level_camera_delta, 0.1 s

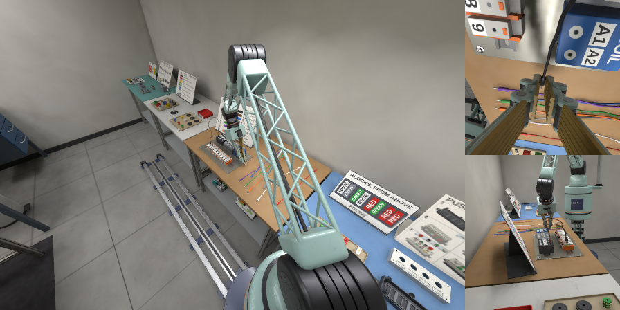R 73 798 781, 28 86 -43, 78 6 62, 8. Base. Head -20 44. Camera 861, 0 70 72, 100 0 0

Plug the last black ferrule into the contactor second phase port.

R485473520504508535492 B500500500
